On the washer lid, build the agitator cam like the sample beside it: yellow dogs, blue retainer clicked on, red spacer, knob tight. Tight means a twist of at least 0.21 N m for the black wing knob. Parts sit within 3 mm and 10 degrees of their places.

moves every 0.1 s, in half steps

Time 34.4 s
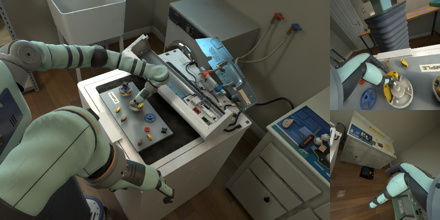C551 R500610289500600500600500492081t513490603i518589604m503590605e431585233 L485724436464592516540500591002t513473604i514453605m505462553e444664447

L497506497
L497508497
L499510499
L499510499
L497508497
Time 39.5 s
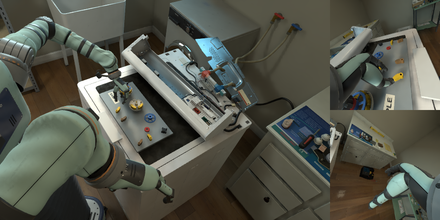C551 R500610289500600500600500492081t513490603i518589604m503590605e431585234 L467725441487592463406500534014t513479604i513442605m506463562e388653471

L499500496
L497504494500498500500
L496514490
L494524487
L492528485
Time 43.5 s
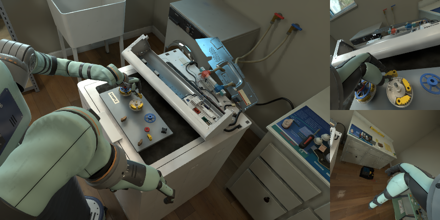C551 R500610289500600500600500492081t513490603i518589604m503590605e431585234 L489720450535592482455500411002t513471604i513452605m506463553e390687451

L497526500
L497514500500500500500
L497506497
hold
L499498499
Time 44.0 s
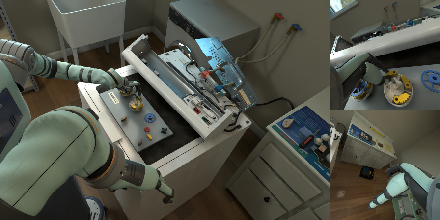C551 R500610289500600500600500492081t513490603i518589604m503590605e431585234 L489724450535592483456500410002t513471604i513452605m506463553e390689449

hold
hold
hold
L497496500500498500500
hold
L499500499500498500500
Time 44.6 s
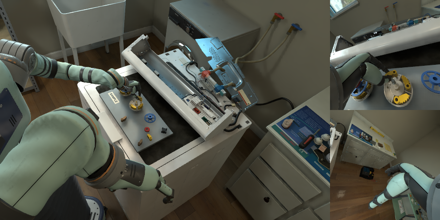C551 R500610289500600500600500492081t513490603i518589604m503590605e431585234 L489724450535592483457500410002t513471604i513452605m506463553e390689449

L499502499500496500500
L497504500
L496506498
L496510498
L497510500
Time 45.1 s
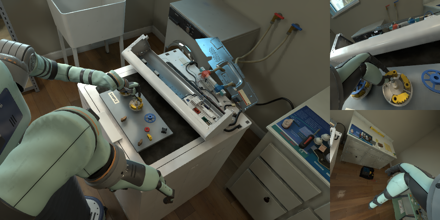C551 R500610289500600500600500492081t513490603i518589604m503590605e431585234 L489727450535592484458500409002t513471604i513452605m506463553e390690448

L499508499
L499504499
L499500499
L497498500
hold
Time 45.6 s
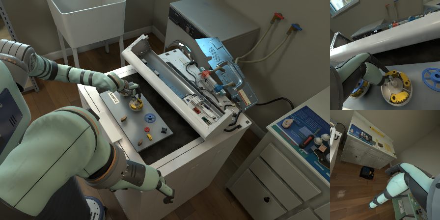C551 R500610289500600500600500492081t513490603i518589604m503590605e431585234 L489729450535592484458500409002t513471604i513452605m506463553e390690447

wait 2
Lt501494498i501506498
Lt499500500i500501500
Lt500501500i500499500
Lt500501500i500499500
Lt501502500i500498500
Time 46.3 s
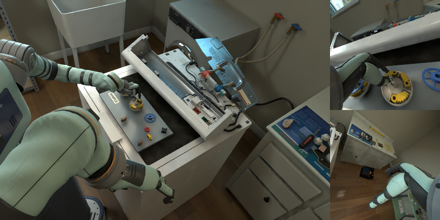C551 R500610289500600500600500492081t513490603i518589604m503590605e431585234 L489729450535592484458500409005t512474604i513450606m506463553e390690448

Lt501502500i500497500
Lt500504500i499497500
Lt500503500
Li500499500
L499496499t500503500
hold
L499496499t500503500
hold
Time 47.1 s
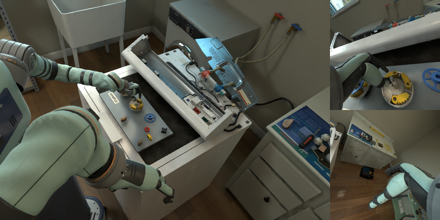C551 R500610289500600500600500492081t513490603i518589604m503590605e431585234 L489729451535592484458500409009t513476603i513447606m506463553e390690448

L497496500
L497494500t500503501
L499490499
L499480499e502492509
L499468499
L497460497t500502500i499496500m500500503
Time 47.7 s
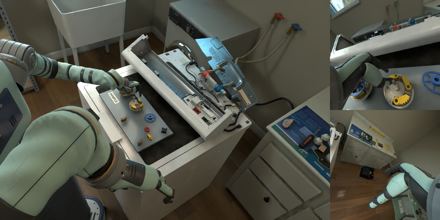C551 R500610289500600500600500492081t513490603i518589604m503590605e431585234 L490724451535592484458500409011t512479604i513447606m506463553e390689449

L497454497
L501458489500504500500t500501500m500502504
L506470473500508500500i500498500m500500505
L512482451500512500500t500499500
L518490424500518500500m499499504e527510491
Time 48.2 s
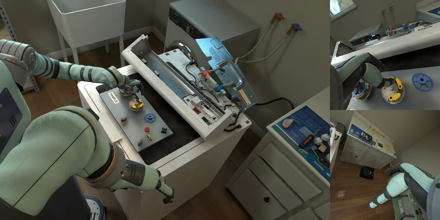C551 R500610289500600500600500492081t513490603i518589604m503590605e431585234 L492717443534592481452500412014t512480604i512442606m506463560e393689449

L524496405500524500500m499500502
L528504394500528500500m500500502
L528510391499530499500
L527520392499530499500m500500501e540514472
L523526403500526500500e538512474
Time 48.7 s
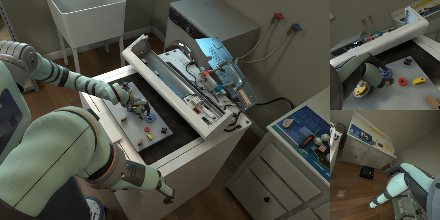C551 R500610289500600500600500492081t513490603i518589604m503590605e431585234 L500721414528592474431500428014t512479604i513442606m505464562e404694442

L519526420499520499500e532510476
L513520445497514500500e522508483
L506512471499508501500
L501504489500504500500
hold
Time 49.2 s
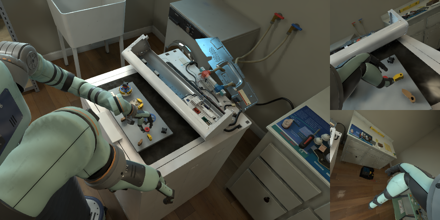C551 R500610289500600500600500492081t513490603i518589604m503590605e431585234 L503725403525592471424500435014t512479604i513442606m505464562e409696438

hold
L499496501
hold
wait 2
L499502499
L500506497
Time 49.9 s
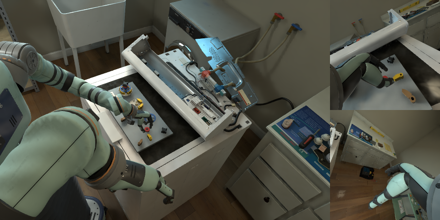C551 R500610289500600500600500492081t513490603i518589604m503590605e431585234 L503726403525592471424500435014t512479604i513442606m505464562e409696438

L505516493499502499500
L508526490
L508530490
L506526489t500498500i500504500
L503516492t500495500i500506500
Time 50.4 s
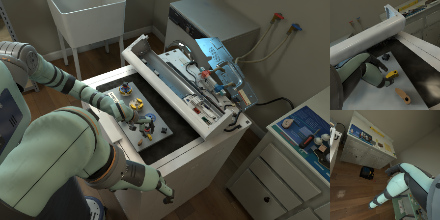C551 R500610289500600500600500492081t513490603i518589604m503590605e431585234 L505733401525592470424500435012t512478604i513444606m505464562e410697436

L502508496i500506500
Lt500496500i501507500
Lt500496500i501507500
Lt500496500i501507500
Lt500499500i500503499
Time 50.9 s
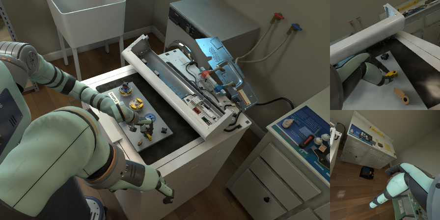C551 R500610289500600500600500492081t513490603i518589604m503590605e431585234 L506734400526592470424500435003t513473605i513451607m505464562e411697435

Lt501495498i501507497m500500499
Lt501489496i502511495m500500497
Lt501486495i502513494
Li502512495m500500497
Li502513495m500500497
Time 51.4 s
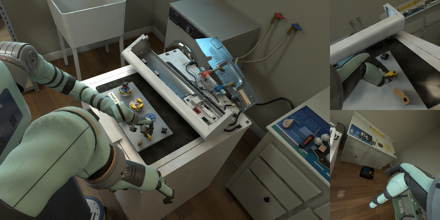C551 R500610289500600500600500492081t513490603i518589604m503590605e431585234 L506734400525592470424500435002t512472604i513453605m505463559e411697435

Lt502487496
Lm500500497
L497494500
L497490500
L497476500m500500498
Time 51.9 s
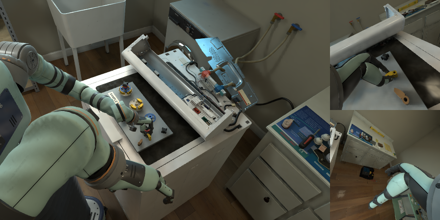C551 R500610289500600500600500492081t513490603i518589604m503590605e431585234 L505733400525592470424500435002t512472604i513453605m505463556e411697435

L499460501500498500500
L494446505500490500500e506500497
L488436514500480500500m500499498e503506489
L480436529500462500500e497520464
L472440544500442500500e495532435
